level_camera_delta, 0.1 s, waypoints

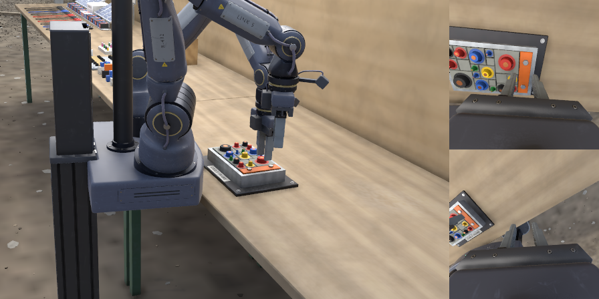R 146 452 1279, 0 100 0, -3 0 -100, 33. L 141 589 1546, 0 100 0, 43 0 -90, 34. Base. Camera 1534, 2 35 94, 100 -5 0

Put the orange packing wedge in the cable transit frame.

R500500500500500500500 L490417510500500500544 B500500499
